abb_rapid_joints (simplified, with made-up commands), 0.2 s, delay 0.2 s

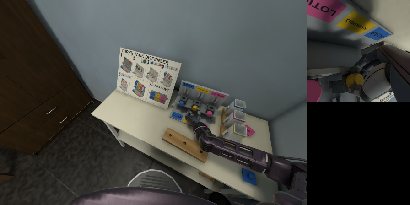R joints 34 57 -80 117 -39 -49 -34, 492 -181 103, 96 -22 18, 28 66 -70, 16, tips 10 23 104, 20 50 103, 4 53 105, -8 36 47, -19 35 43. Torso joints 676. Base. Head 7 52. Camera 118 8 611, 61 7 -79, 12 -99 0
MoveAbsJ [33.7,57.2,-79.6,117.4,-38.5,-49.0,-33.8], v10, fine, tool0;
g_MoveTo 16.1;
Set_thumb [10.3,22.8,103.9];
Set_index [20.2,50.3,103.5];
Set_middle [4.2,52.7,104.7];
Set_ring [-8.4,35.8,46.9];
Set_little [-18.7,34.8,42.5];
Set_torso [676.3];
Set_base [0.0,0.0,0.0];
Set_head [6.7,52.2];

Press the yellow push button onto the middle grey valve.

MoveAbsJ [33.5,57.2,-79.3,117.8,-38.8,-49.9,-34.2], v10, fine, tool0;
g_MoveTo 0.6;
Set_thumb [15.5,51.0,92.9];
Set_index [17.6,40.0,100.5];
Set_middle [4.2,38.9,98.8];
Set_ring [-8.5,35.9,46.7];
Set_little [-18.7,35.8,42.5];
Set_base [0.3,0.1,0.0];
